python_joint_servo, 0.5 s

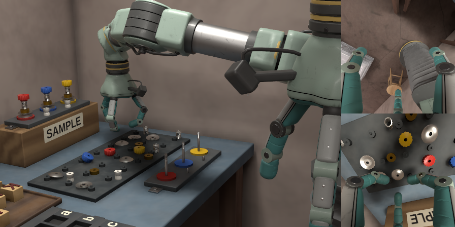R joints 111 49 97 65 41 90 63, 175 -779 54, 0 0 -100, 93 -36 0, 42, tips 0 -29 133, 25 15 132, -25 15 132. L joints 116 25 -86 98 -108 126 -58, 444 86 258, 0 0 -100, 0 -100 0, 142, tips 0 82 147, 71 -41 147, -71 -41 147. Torso joints 253. Base. Camera 826 362 468, -56 -78 -28, -81 59 -2
right.servo_j([1.932, 0.860, 1.691, 1.141, 0.720, 1.572, 1.105])
right.gripper.move(0.042)
right.move_thumb(0.000, -0.029, 0.133)
right.move_index(0.025, 0.015, 0.132)
right.move_middle(-0.025, 0.015, 0.132)
left.servo_j([2.029, 0.438, -1.509, 1.703, -1.890, 2.191, -1.019])
left.gripper.move(0.142)
left.move_thumb(0.000, 0.082, 0.147)
left.move_index(0.071, -0.041, 0.147)
left.move_middle(-0.071, -0.041, 0.147)
torso.move(0.253)
base.move(0.000, 0.000, 0.000)

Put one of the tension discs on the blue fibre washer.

right.servo_j([1.878, 0.881, 1.745, 1.128, 0.758, 1.535, 1.117])
right.move_index(0.025, 0.015, 0.133)
right.move_middle(-0.025, 0.014, 0.132)
